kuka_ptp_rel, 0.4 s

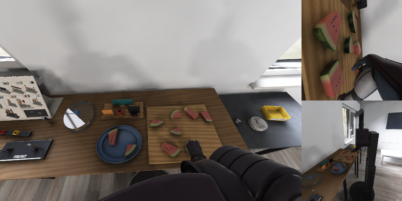R joints -54 40 -15 135 -45 -64 41, 186 -297 77, 7 -61 -79, 99 11 0, 43, tips 13 1 104, 13 77 105, 5 37 63, -8 34 56, -18 33 50. Torso joints 846. Base. Head -18 53. Camera 119 -26 699, 57 -19 -80, -31 -95 0

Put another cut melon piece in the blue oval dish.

PTP_REL {A1 3.93, A2 -3.41, A3 -2.01, A4 -7.93, A5 -2.54, A6 3.55, A7 1.93}
GRIP(38.2)
SET_thumb({thumb_x 0.0, thumb_y 4.9, thumb_z 0.0})
SET_index({index_x 0.0, index_y -5.2, index_z 0.0})
